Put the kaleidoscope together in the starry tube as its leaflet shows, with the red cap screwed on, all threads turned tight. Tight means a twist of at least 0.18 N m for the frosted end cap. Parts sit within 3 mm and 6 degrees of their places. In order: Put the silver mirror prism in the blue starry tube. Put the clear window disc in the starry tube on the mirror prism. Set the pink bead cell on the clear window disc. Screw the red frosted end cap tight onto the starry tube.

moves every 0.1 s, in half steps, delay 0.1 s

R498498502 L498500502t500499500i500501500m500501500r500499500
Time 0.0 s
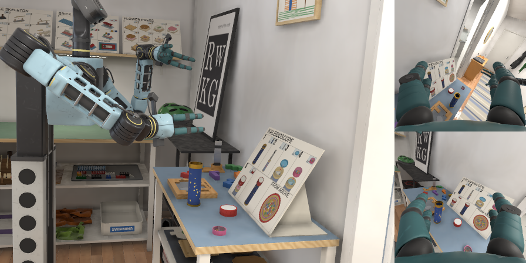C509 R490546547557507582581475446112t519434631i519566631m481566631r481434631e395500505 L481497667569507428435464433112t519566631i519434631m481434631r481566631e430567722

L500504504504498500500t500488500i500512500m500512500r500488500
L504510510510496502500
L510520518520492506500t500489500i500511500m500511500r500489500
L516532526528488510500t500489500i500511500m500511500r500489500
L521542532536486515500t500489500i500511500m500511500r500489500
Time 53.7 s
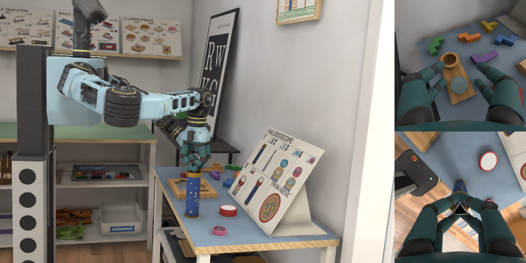C509 R502584577501600500590499457000t519495630i519504630m481506630r481495630e452532519 L509605721578559480475500403054t519535631i519465631m481465631r481535631e402535754

Ri502484491
Ri502484491
Ri502484491
R498500500t500505498i501491496m500491496r500509496
Rt500501500i500499500m500499500r500501500
Rt500498500i500502500m500502500r500498500
Rt500496500i500504500m500504500r500496500
Rt500490500i500510500m500508500r500491500
Rt500489500i500512500m500508500r500491500
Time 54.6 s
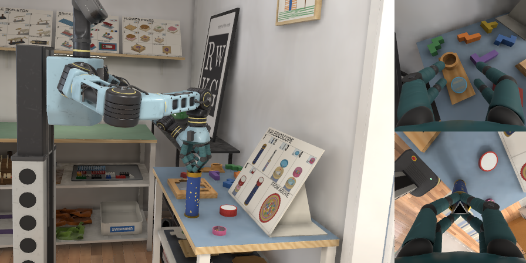C509 R502584578501600500590499457000t519491630i519507631m481509631r481492631e452532519 L509605721578559480475500403054t519535631i519465631m481465631r481535631e402535754

Rt500493500i500509500m500507500r500492500
Rt500497500
Rt500500501i500501500
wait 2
L500512500
L504526500
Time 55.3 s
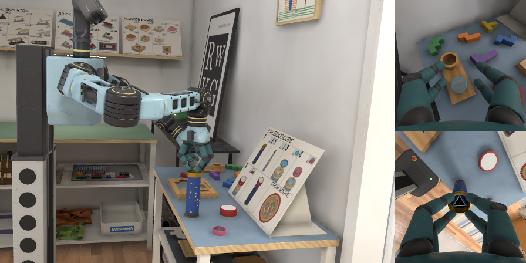C509 R502584578501600500590499457018t519483631i519517631m481516631r481483631e452532519 L509605721578559480475500403054t519535631i519465631m481465631r481535631e402535754

L506540500
L504544498e508540486
L502542498
L498534500
L498520500
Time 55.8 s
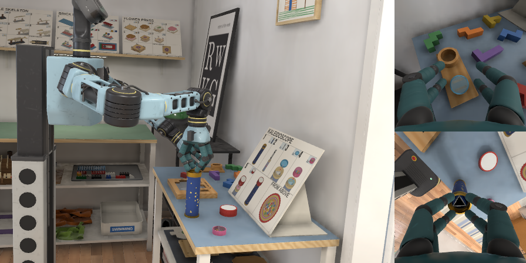C509 R502584578501600500590499457018t519483631i519517631m481517631r481483631e452531519 L510612721578559479474500403054t519535631i519465631m481465631r481535631e403541752

hold
hold
Lt500495500i500505500m500505500r500495500
hold
Lt500495500i500505500m500505500r500495500
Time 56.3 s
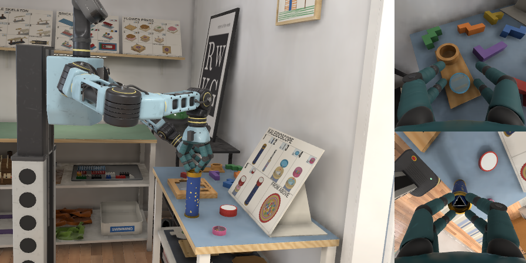C509 R502584578501600500590499457018t519483631i519517631m481517631r481483631e452531519 L510615721578559479475500403050t519533631i519467631m481467631r481533631e404543751

Lt500495500i500505500m500505500r500495500
Li500506499m500505499r500495499
Lt500488498i500518496m500517496r500483496
L498496498t500496499i500506499m500506499r500494499
L498484500t500501501i500498501m500500501r500500501
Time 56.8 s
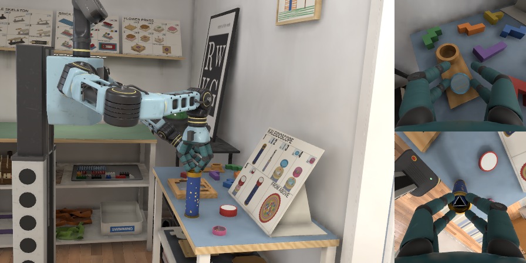C509 R502584578501600500590499457018t519483631i519517631m481517631r481483631e452531519 L510615721578559480475500403029t519523630i519479630m481474630r481526630e404543751

L498468500t500505501e492490506
L498458500e490484508
L496460498e490482508
L498470498
hold
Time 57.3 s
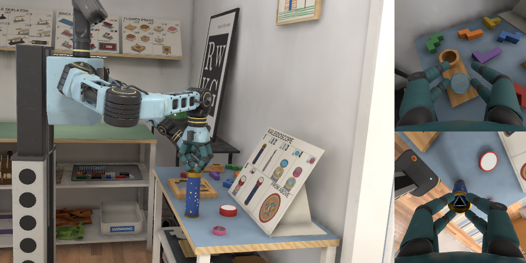C509 R502584578501600500590499457018t519483631i519517631m481517631r481483631e452531519 L510609722578559480475500403037t519527631i519474631m481472631r481528631e402541752

hold
Lr500498500
Lm500502500
hold
R498490498500502498500t500488500i500512501m500513501r500488501 L498490492
R498474496500504496500t500482500i500518501m500519501r500482501 L496476480500504502500m500502499r500498499
R502458486500512490500i500517500m500517500r500483500 L495462456500510504500
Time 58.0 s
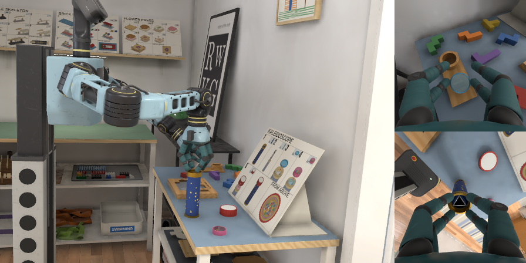C509 R502583578501600500590499456027t519478631i519521631m481521631r481479631e452531519 L510607721578559480475500403037t519527631i519473631m481472632r481528632e402540753

R508450470502522484500 L493452424502516506500
R519454450504532476500 L494452398504520508500
R527466434506536474500 L492454378504522508500
R533484425508538472500 L492458370504522508500
R537500423510538472500 L492462368504522508500
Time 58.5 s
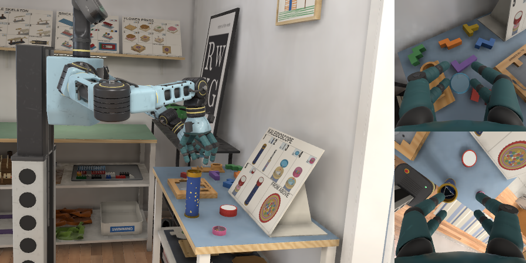C509 R506574569515599501579489440054t519465631i519535631m481535631r481465631e447528514 L509598703572564472463500407037t519527631i519473631m481472631r481527631e405538752

R537514425512538470500 L492466368504522510500m500502500
R539526431514538470500 L490466368504524510500e566520471
R539538437514538470500 L490466368504524510500
R539548443516536472500 L490466368506524508500m500503500r500498500
R535558451518536472500 L490468368506522508500
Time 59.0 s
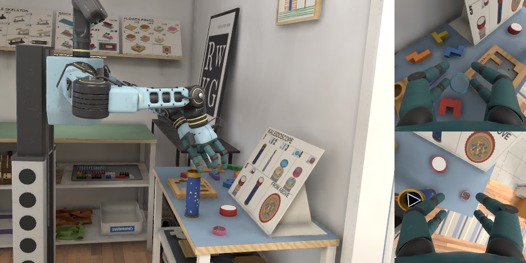C509 R516579555535593504556482419054t519465631i519535631m481535631r481465631e435526507 L508591675562569463449500414037t519527631i519473631m481472631r481527631e416543748

R533566459520534472500 L490466368506522508500
R531572468522534470500 L490466368506522508500
R528578474524534470500 L490468368506524508500
R522580482526532472500 L492468368506524508500m500502499r500497499
R518580490526530472500 L492468368506524508500
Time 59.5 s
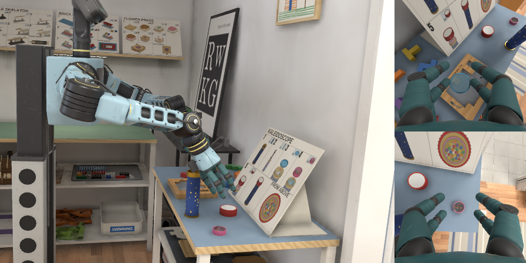C509 R524593547554584507531488406054t519465631i519535631m481535631r481465631e430527505 L507585647551575457435500424037t519527631i519473631m481473631r481528631e434547735

R510572496524526476500 L490466370508522508500
R504558500520520480500 L490466370508522506500
R498540502514512488500 L488468370508522506500r500497500
L490468370506522506500
L490470370508522506500
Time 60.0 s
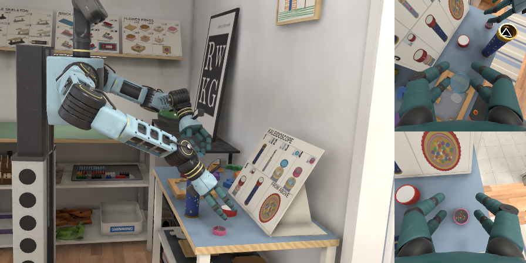C509 R526606545566574509515500401054t519465631i519535631m481535631r481465631e430531506 L506579618539580454424500436037t519527631i519473631m481473631r481527631e451546715

L490470368508522504500m500503500
L490472368508522504500
L488476368508522504500
L490484372506522504500
L490498380506522502500
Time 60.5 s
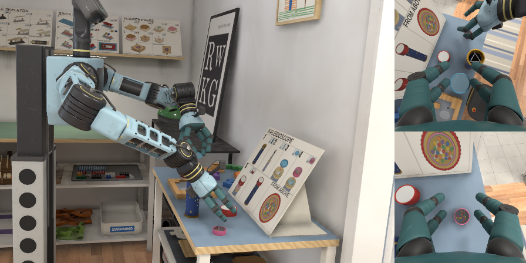C509 R526606546567574510514500401054t519465631i519535631m481535631r481465631e430531506 L504573590527585455414500449037t519527631i519473631m481473631r481527631e459539688

L494512404504516502500
L495526442504512500500
L498528474
L500520496
hold
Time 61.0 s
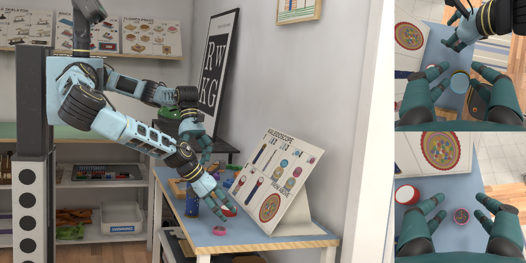C509 R526606545567574510514500401054t519465631i519535631m481535631r481465631e430531506 L503577574521587456409500458037t519527631i519473631m481473631r481527631e457535667

hold
hold
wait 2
R498498504 L496498504r500497499
L496498506
Lm500504499
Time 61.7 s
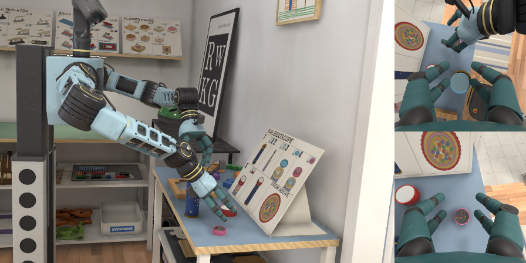C509 R526606546567574510514500401054t519465631i519535631m481535631r481465631e430531506 L504578574521587455409501458037t519527631i519473631m481473631r481527631e457536667

R496498504
hold
hold
R498498502 Lm500503499
L498500502
L498506500
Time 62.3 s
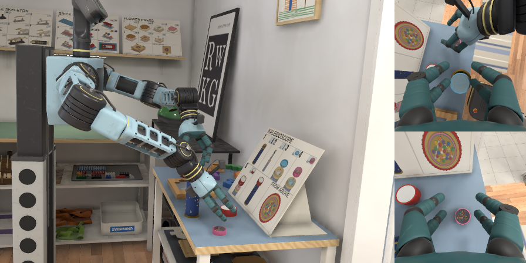C509 R526606546567574510514500401054t519465631i519535631m481535631r481465631e430531506 L503578575521587455409500458037t519527631i519473631m481473631r481527631e457536668

L498514498
L498516496
L498516496r500496500
L498510498m500503500
L498506500
